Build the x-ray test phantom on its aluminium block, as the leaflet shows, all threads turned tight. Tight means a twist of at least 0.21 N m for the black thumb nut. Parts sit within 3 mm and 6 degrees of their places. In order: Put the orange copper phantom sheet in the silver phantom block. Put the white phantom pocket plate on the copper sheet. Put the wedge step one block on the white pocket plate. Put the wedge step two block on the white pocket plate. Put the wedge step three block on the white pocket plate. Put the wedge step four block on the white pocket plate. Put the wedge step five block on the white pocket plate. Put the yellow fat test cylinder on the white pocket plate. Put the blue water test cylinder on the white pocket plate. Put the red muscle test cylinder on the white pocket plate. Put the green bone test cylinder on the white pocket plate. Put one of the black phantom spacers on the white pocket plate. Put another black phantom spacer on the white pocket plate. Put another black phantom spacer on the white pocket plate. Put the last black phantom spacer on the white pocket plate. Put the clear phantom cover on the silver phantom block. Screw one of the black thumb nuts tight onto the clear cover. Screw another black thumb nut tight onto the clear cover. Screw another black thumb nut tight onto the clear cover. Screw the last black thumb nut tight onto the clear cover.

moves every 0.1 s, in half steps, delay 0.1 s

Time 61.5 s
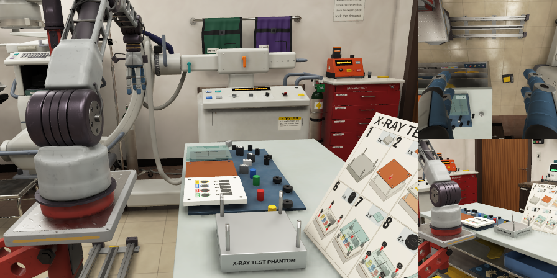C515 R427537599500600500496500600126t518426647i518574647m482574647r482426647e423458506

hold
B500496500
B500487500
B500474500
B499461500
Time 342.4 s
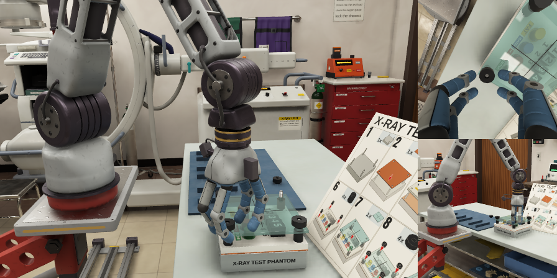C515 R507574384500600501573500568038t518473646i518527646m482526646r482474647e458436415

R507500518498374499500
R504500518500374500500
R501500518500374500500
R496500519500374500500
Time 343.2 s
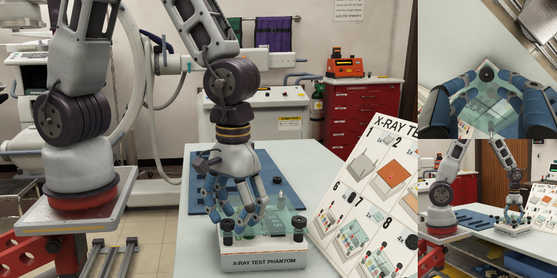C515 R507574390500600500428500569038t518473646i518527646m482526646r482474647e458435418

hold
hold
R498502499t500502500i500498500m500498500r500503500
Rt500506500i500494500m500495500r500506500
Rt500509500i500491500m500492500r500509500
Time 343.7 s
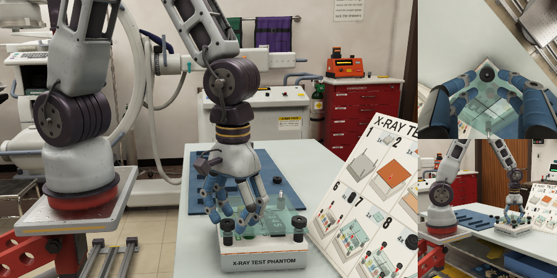C515 R507574390500600500427500568037t518473646i518527646m482526646r482474647e458435418

Rt500510500i500489500m500490500r500511500
Rt500510500i500489500m500489500r500507500
R500500500500508500500t500499500i500501500m500496501r500505500
R504502495500544500500i500501499m500496500r500504500
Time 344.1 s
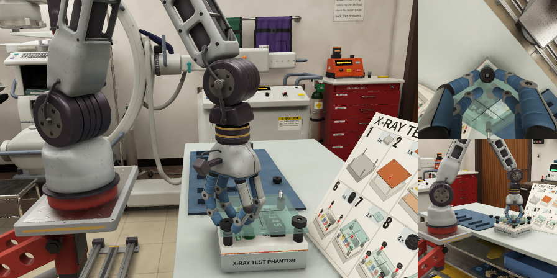C515 R507574390500600500427500569023t518481648i518520648m482516646r482485647e458435418

R507502490500584500500t500510497i500488496m500494497r500508497
R508502486500608500500t500521493i500474490m500480490r500521490
R505500484500612500500t500528487i500463481m500470482r500530481
R500500483500612500500t500529485i500461478m500473483r500526482
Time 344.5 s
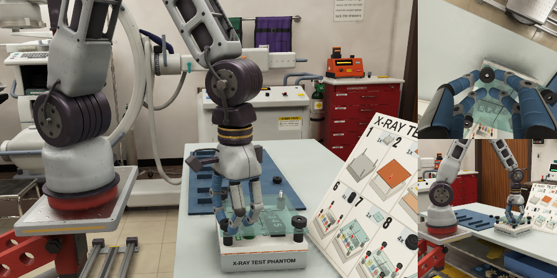C515 R508574388500600500468500595020t518482647i518518647m482507644r482494644e459435417

R497500483500612500500r500525484
R495500484500612500500m500475485
R491500486500612500500
R490500487500612500500i500462479
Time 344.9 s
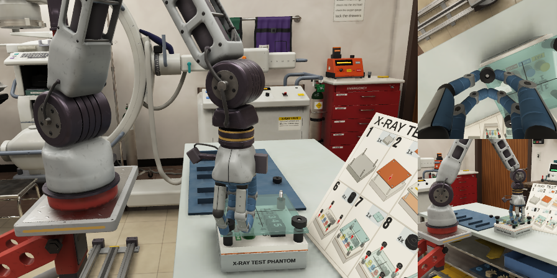C515 R508574385500600500545500589019t518483647i518518647m482506643r482496643e459436415

R487500490500612500500
R485500494500614500500
R484500495500614500500
R484500498500612500500
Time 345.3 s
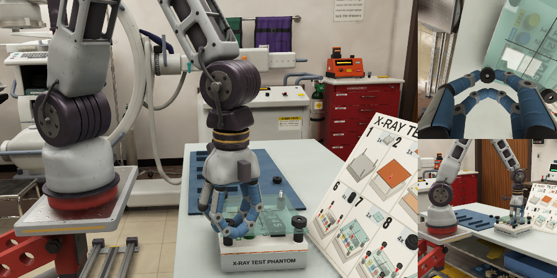C515 R505574383499600500595501530019t518483647i518518647m482506643r482496643e458436414

R483500503500612500500
R484500505500612500500
R487500508500610500500
R488500509500596500500
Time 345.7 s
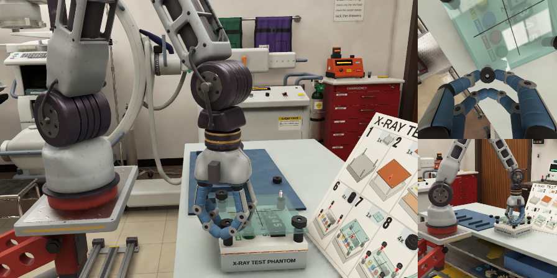C515 R502574383500600500588500453019t518483647i518518647m482506643r482496643e456435415

R491500508500580500500
R494500508500570500500
R496500509500568500500
R496500509500568500500
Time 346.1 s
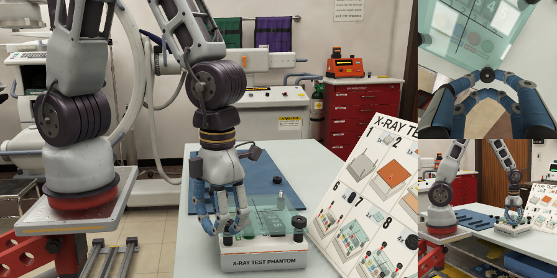C515 R500574385500600500546500411019t518483647i518518647m482506643r482496643e455434416

R497500510500570500500
R500500510500570500500
R500500510500570500500
R500500510500568500500
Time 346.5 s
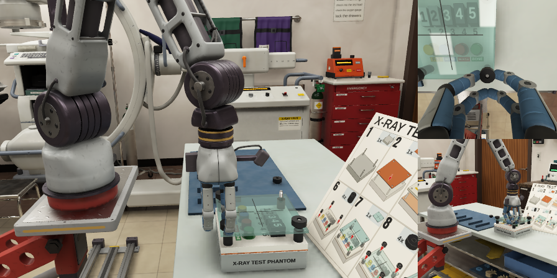C515 R499574387500600500499500400019t518483647i518518647m482506643r482496643e455434417

R503500510500568500500
R503500510500568500500
R504500508500570500500
R506500509500570500500
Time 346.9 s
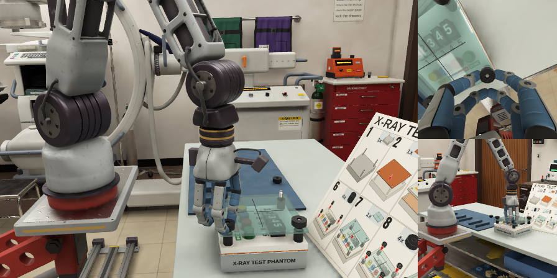C515 R500575389500600500453500412019t518483647i518518647m482506643r482496643e455434418

R507498508502570501500
R507498508502570501500
R506500505500568500500
R505500504500552500500
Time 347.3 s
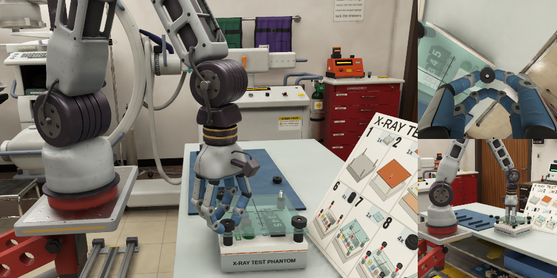C515 R502574391499600501417500444019t517483647i518518647m482506643r482496643e456434418

R503500502500536500500
R498500499500486500500
Ri499462478
Ri498462478
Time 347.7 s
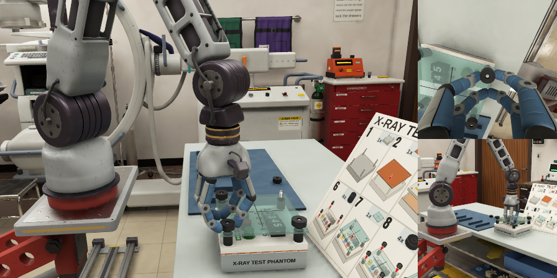C515 R502574391500600500408500461019t516483647i518518647m482506643r482496643e456434418

R500500500500502500500t502527486i498462478
Ri498462478
Rt501516494i499477491m500485493r500514493
R500498500t500502500i500498500m500498500r500502500
Rt499500500i500501500m500501500r500499500
R500498500t500500499
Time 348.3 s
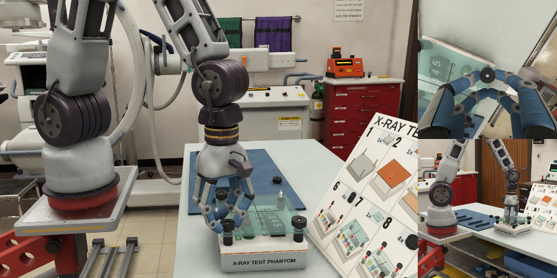C515 R502574391500600500410500456021t518482647i518519647m482506644r482495643e456434419

Rt500500499i500500499m500500499r500500499
Rt500499499m500500499r500500499
Rt500496500i500503500m500503500r500497500
Rt501492500i500507500m500513502r500486502
Ri500508500m500516503r500483503
